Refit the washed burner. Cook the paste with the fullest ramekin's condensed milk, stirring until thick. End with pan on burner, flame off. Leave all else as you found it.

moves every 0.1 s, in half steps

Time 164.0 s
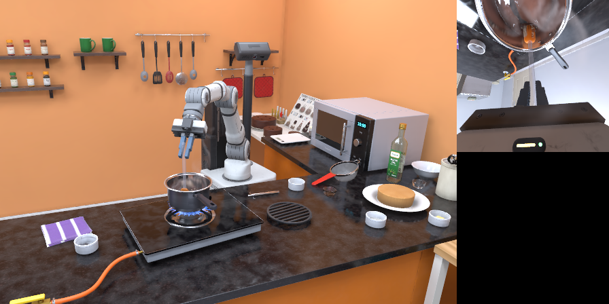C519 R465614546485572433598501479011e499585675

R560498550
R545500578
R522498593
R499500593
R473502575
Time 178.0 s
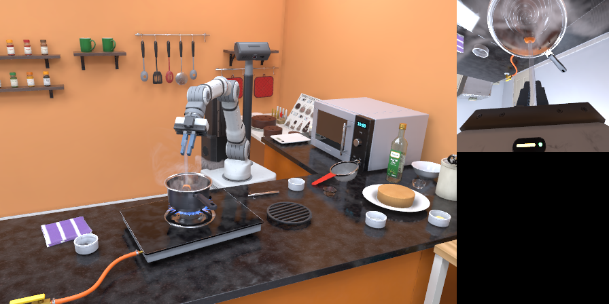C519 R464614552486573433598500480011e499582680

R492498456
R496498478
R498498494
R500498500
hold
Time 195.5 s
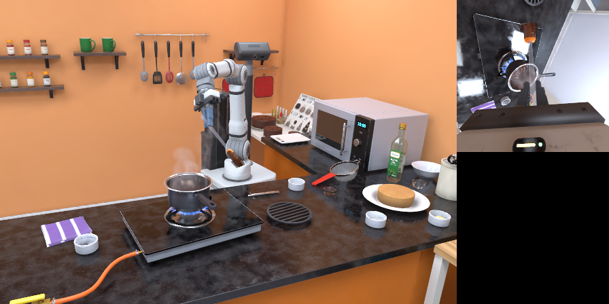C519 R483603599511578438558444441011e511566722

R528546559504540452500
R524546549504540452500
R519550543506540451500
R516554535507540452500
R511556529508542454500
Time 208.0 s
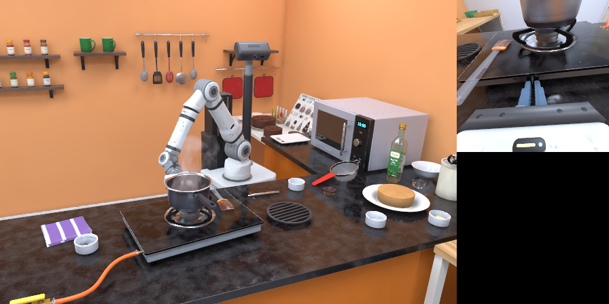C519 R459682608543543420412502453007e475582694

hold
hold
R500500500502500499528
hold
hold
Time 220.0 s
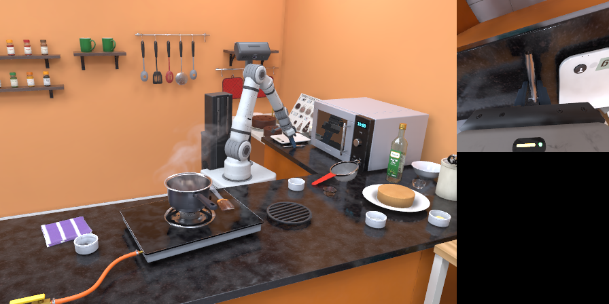C519 R604689809540591508479500598022e535570754

hold
hold
hold
hold
R490482497
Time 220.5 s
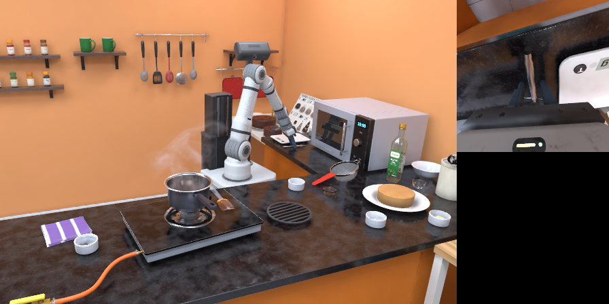C519 R604689809540591508479500598032e535570754

R484462495
R476444491
R474432489
R476422481
R481418471
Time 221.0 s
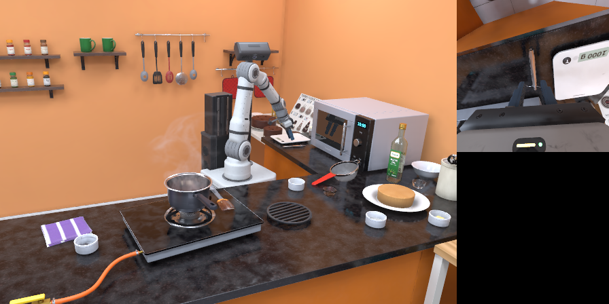C519 R598673806540591509479500598032e524567743

R488418467500502500500
R489420466
R491430467
R494440472
R497454480
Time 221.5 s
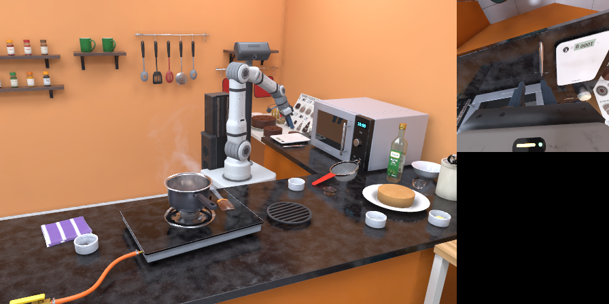C519 R595653797540591508480500598032e512566729

R497468485
R500484493
hold
hold
R500500500
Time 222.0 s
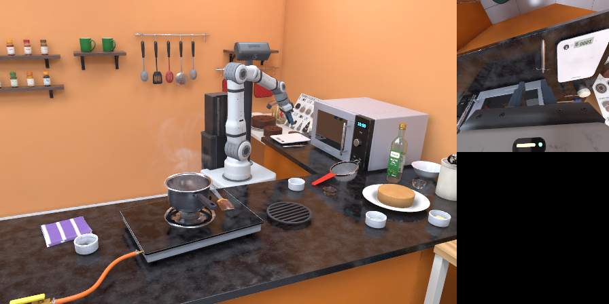C519 R595649795540591508480500598032e509566727

hold
hold
hold
hold
hold
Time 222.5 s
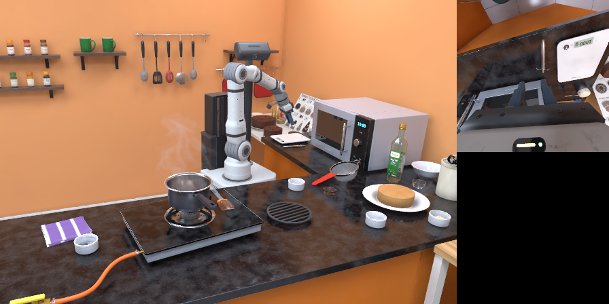C519 R595649795540591508480500598032e509566727

hold
hold
hold
hold
hold
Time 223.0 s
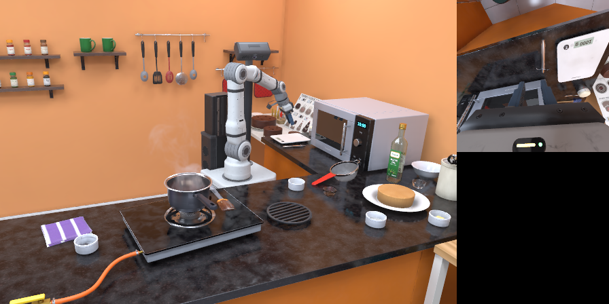C519 R595649795540591508480500598032e509566727

hold
hold
hold
hold
hold
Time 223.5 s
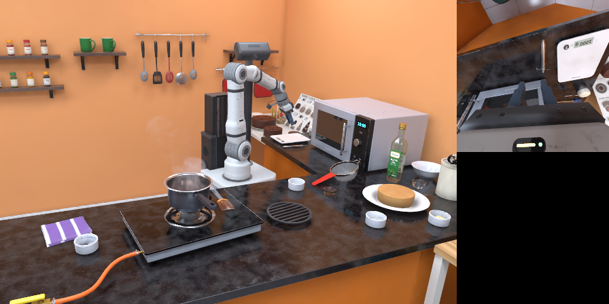C519 R595649795540591508480500598032e509566727

done
